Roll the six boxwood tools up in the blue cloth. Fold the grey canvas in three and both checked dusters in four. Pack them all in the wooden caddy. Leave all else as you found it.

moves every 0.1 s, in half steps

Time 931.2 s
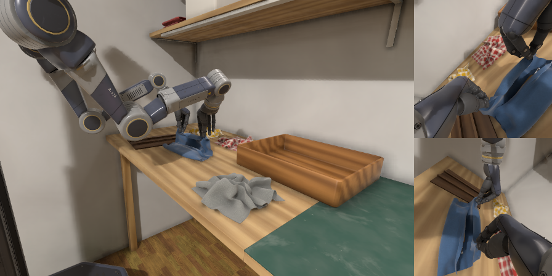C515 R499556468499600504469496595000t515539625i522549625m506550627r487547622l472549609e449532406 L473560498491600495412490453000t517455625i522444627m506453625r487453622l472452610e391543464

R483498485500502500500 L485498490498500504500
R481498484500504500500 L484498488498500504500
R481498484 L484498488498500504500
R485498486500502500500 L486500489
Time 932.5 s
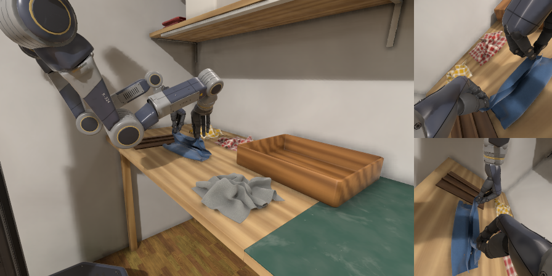C515 R493556463499600503473496596000t515539625i522549625m507550627r487547622l472549609e444537403 L467559494488599493413486453000t517455625i522444627m506453625r487453622l472452610e388544463

R483500485500504500500 L486500489
R482502482500504500500 L484500488498500504500
R484502483 L484502488
R484504483500502500500 L486502489498500504500
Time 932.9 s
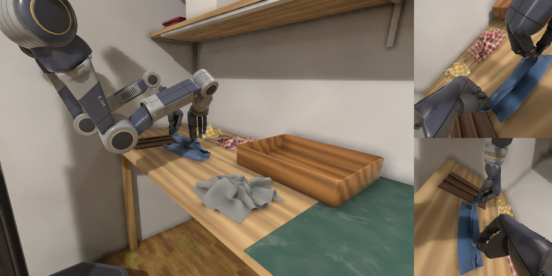C515 R490557459499600503475496597000t515539625i522549625m507550627r487547622l472549609e441540399 L464560492486599492413484453000t517455625i522444627m506453625r487453622l472452610e387545462

R485506486 L486504489498500504500
R485508486 L487506489498500504500
R486510487 L488508492498502504500
R486512487 L488510492498502504500
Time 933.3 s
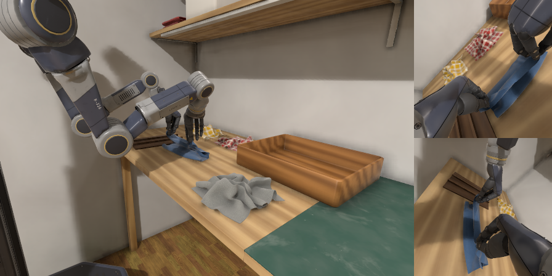C515 R487559456499600503476496597000t515539625i522549625m507550627r487547622l472549609e438542396 L461561490483598491414481454000t517455625i522444627m506453625r487453622l472452610e385546461

R488512488 L488510492496500505500
R490514488 L489510490
R491514491 L490512493498500504500
R491514491 L492512494497500505500
